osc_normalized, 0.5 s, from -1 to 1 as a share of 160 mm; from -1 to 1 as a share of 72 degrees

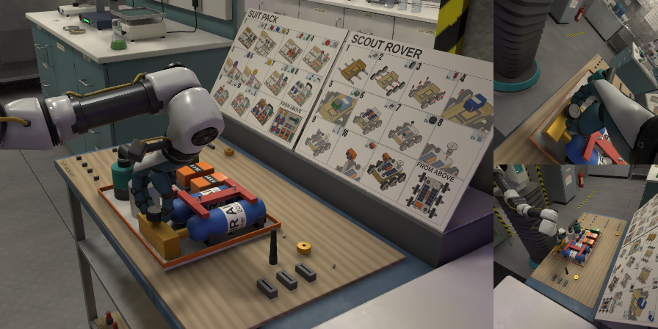R 501 -376 67, 1 0 -100, -7 100 0, 34, tips 15 22 124, 23 71 126, 6 71 125, -10 40 66, -21 39 59. Base. Camera 53 -1090 535, 62 66 -42, 73 -69 0

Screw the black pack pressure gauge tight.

[0.000, -0.002, -0.006, -0.004, 0.003, -0.307, 0.69, 0.005, 0.067, -0.015, -0.003, -0.045, -0.009, 0.001, -0.036, -0.010, 0.001, 0.001, -0.010, 0.001, -0.001, -0.011, 0.000, 0.000, 0.000]
